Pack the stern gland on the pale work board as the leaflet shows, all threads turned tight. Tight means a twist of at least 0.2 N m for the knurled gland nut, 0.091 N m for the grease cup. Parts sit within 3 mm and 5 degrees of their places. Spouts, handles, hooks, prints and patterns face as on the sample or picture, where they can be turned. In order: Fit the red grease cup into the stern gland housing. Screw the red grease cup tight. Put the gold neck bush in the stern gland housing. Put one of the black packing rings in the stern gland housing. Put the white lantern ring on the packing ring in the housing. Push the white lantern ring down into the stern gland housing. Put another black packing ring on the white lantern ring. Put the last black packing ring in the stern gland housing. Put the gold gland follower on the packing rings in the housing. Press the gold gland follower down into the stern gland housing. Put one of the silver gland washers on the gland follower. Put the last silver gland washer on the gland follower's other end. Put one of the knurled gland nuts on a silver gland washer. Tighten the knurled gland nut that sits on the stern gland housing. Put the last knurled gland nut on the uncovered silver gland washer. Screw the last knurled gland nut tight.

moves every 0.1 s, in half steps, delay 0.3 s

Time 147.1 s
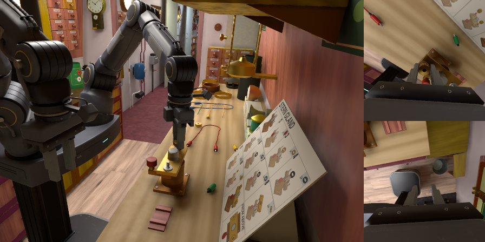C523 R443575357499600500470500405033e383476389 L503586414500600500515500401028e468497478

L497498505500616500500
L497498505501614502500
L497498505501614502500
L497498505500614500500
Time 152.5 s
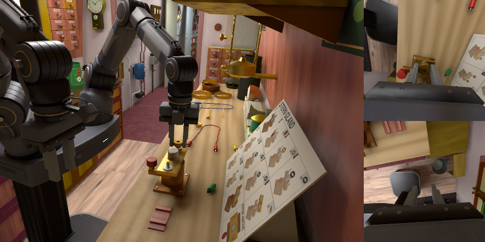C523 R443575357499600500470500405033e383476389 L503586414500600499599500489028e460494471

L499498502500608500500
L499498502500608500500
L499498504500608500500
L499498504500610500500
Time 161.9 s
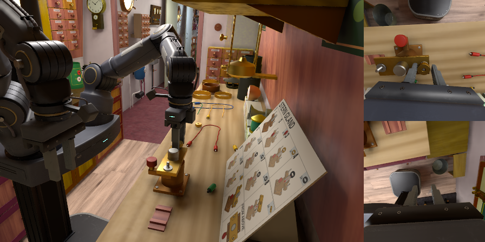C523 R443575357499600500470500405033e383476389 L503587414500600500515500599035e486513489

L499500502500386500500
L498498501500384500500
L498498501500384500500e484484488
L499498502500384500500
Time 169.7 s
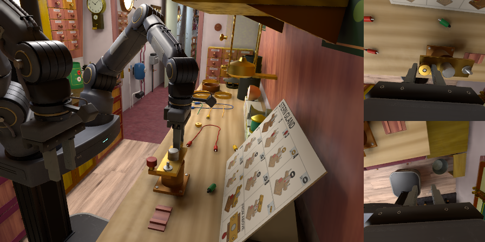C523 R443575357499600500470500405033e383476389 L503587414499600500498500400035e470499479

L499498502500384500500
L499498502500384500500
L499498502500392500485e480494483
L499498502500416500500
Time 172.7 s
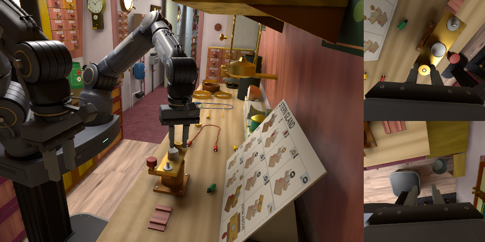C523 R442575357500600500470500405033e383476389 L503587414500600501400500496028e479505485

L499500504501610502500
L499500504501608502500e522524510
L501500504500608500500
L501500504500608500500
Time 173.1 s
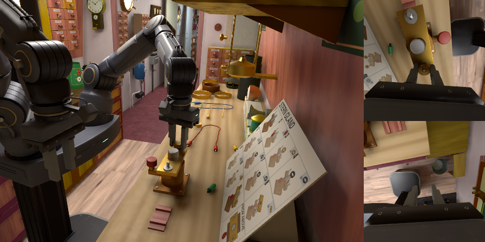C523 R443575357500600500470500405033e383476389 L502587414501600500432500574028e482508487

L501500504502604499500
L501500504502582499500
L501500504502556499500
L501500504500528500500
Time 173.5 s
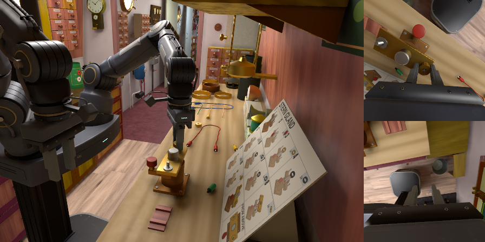C523 R442575357500600500470500405033e383476389 L502587414501600500491500600028e485512489

L501500502500514500500
hold
hold
L499500502500504500510
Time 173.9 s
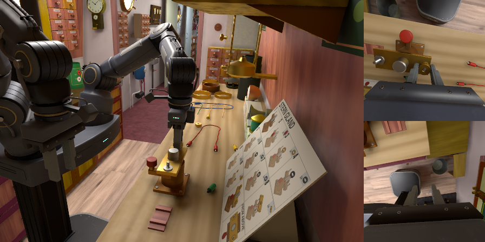C523 R443575357499600500470500405033e383476389 L503587414500600500515500599028e486513489

L499500502500504500507e504508501
hold
hold
L499500502500502500500
L499498502
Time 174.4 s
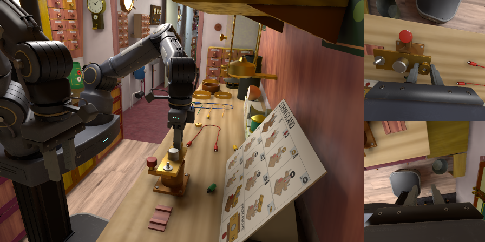C523 R443575357499600500470500405033e383476389 L503587414500600500515500599031e487514490

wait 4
L498498501
hold
hold
hold
L498474501
L500452506500496500510
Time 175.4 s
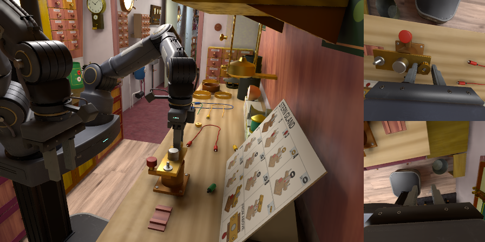C523 R443575357499600500470500405033e383476389 L503587414500600500516500599035e487514490

L506448534500476500500
L514466567500454500500
L518490590500434500500
L521510598500422500500
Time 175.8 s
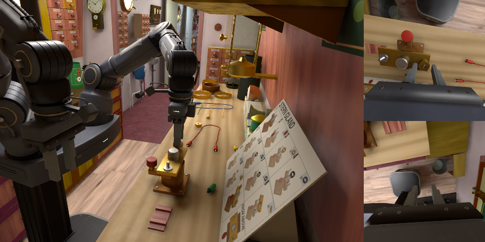C523 R443575357499600500470500405033e383476389 L504579418500600500505500600045e485511492

L522520602500416500500e484476572
L524520601500414500500
L523520600502414499500
L521520598500416500500
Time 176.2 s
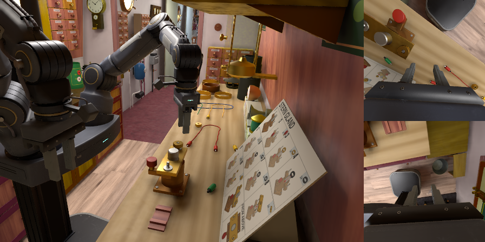C523 R443575357499600500470500405033e383476389 L508581435500600500459500591045e481504507

L521522600500416500500
L521520598500418500500
L521520600501416502500
L521520600500414500500
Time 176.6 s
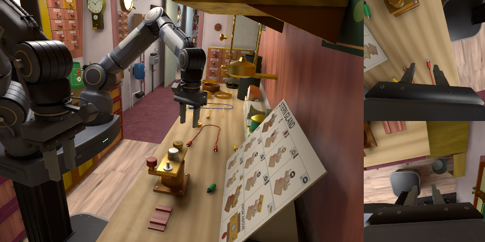C523 R443575358499600500470500405033e383476389 L513586458500600500411500545045e475499519

L521522600500414500500
L523520598502418499500
L523520600502416499500e486498529
L523520598500418500500
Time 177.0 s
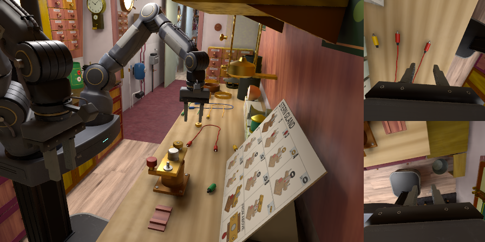C523 R443575358499600500470500405033e383476389 L517590476500600500400500493045e469495526

L521522600500416500500
L520520594500420500500
L517516578500432500500
L513510557500450500500
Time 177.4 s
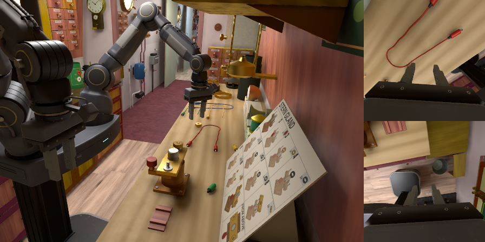C523 R443575358499600500470500405033e383476389 L522595497499600500422500438045e466495532

L507504531502474499500
L500502513502490499500
hold
L498498499
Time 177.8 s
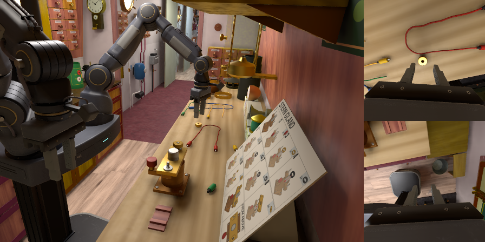C523 R443575358499600500470500405033e383476389 L525597509499600500451500413045e465495534

hold
hold
L498498499
hold
L498498499
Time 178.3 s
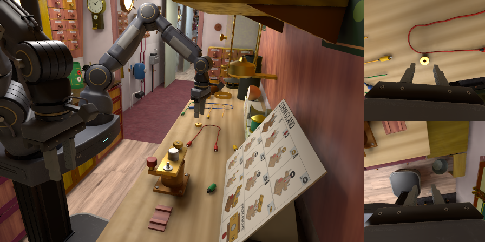C523 R443575358499600500470500405033e383476389 L525597509499600501451500413045e465495534

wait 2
L498520501
L498542501
L498552501
L500546500
L498536501
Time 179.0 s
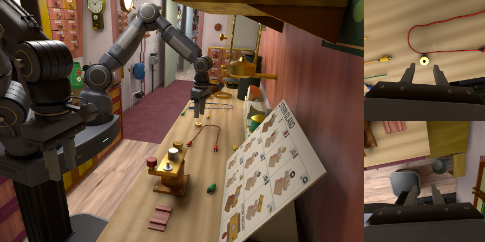C523 R443575358499600500470500405033e383476389 L525600509499600501451500413045e467496534

L498524501
L498512499
hold
hold
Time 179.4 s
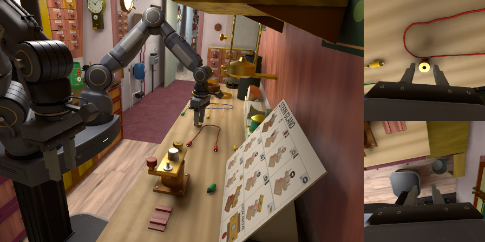C523 R443575358499600500470500405033e383476389 L525609509499600501451500413045e471500533

L498498501500500500475
hold
hold
hold
hold
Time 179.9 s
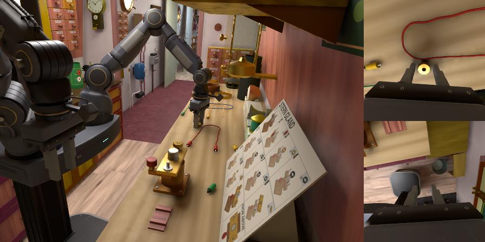C523 R443575358499600500470500405033e383476389 L525610509499600501451500413045e472500533

hold
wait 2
L499472496
L496446487500498500500
L488430460499484498500
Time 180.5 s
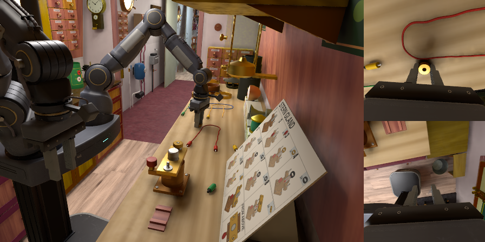C523 R443575358499600500470500405033e383476389 L525610509499600501451500413028e472500533

L481430428500468500500
L477446407500456500500
L473460393498448501500
L470470392498446501500e502490456
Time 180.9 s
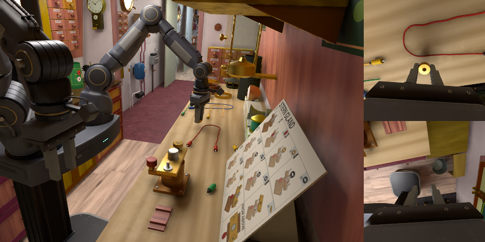C523 R443575358499600500470500405033e383476389 L524600504500600500457500410028e466494530

L472470390500444500500e505492453
L472470390500444500500
L472470390500444500500
L472470391498444501500
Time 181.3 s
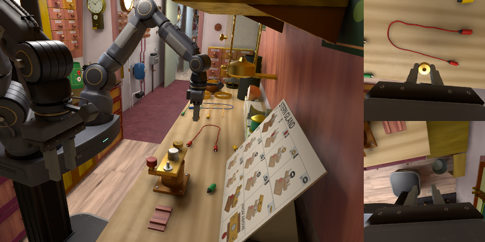C523 R443575358499600500470500405033e383476389 L519592482500600500492500400028e466491520

L474470391498444501500
L473472393500446500500
L472470390500444500500
L472470391499444498500
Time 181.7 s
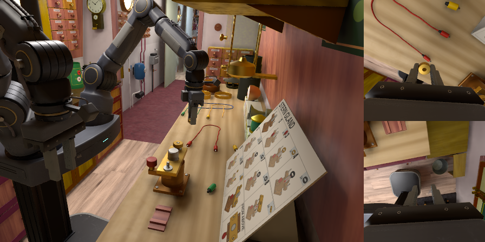C523 R443575357499600500470500405033e383476389 L513585456499600500536500407028e466490508

L472470391499444498500
L475472393500446500500
L472472391498446501500e496518424
L472470391498444501500e494522423
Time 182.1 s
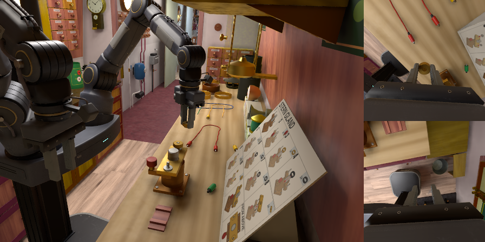C523 R443575357499600500470500405033e383476389 L507579433500600500570500428028e465490493

L473470393499444498500
L475470393499444498500
L473474393499446498500
L473494395498450501500
